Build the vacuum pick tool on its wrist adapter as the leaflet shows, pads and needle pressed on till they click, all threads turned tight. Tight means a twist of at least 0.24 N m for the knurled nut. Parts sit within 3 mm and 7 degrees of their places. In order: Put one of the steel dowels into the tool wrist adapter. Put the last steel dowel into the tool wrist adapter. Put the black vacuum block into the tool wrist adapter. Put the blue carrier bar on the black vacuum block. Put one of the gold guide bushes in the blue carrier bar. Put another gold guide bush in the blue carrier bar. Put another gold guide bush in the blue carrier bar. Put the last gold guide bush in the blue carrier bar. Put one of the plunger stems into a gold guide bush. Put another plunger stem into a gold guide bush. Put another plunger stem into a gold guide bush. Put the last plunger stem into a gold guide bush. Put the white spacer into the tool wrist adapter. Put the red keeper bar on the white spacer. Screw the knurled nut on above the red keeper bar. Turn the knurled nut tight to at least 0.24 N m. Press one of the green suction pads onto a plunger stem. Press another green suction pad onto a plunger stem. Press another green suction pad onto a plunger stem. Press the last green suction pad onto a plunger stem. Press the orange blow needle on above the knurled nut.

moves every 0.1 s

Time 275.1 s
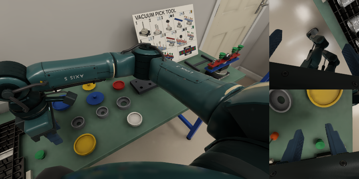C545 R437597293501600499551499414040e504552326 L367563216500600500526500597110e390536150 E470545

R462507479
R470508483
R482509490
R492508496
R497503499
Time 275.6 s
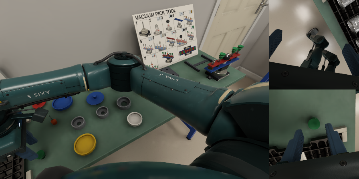C545 R424601285501600500551499414040e492552316 L367564216500600500526500597110e390536151 E470545

hold
hold
R500500501499500500500
hold
hold
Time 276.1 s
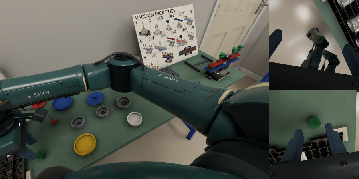C545 R423601285501600499551498414040e492552316 L367563216500600500526500597110e390536150 E470545

R500504500
R500509500501499500500
R500516500
R500521499
R500522499
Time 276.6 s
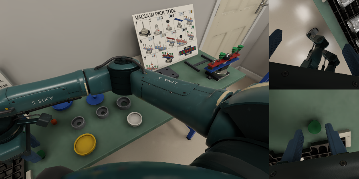C545 R423606285501600499552499414040e492555316 L367563216500600500526500597110e390536150 E470545

R500519500
R500514501
R500509500
R500504500
hold
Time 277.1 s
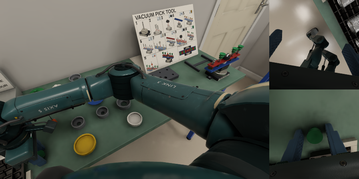C545 R423614285501600499552499414040e493558315 L367563216500600500526500597110e390536150 E470545

R500500500
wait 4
R500500499
hold
hold
hold
R500500500500500500460
hold
hold
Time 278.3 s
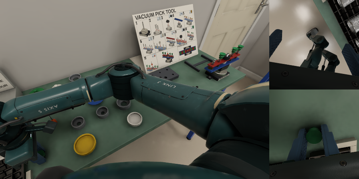C545 R423614285501600499552499414025e493558315 L367564216500600500526500597110e390536150 E470545

hold
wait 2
R500498500
R500493500
R504485503
R512477507
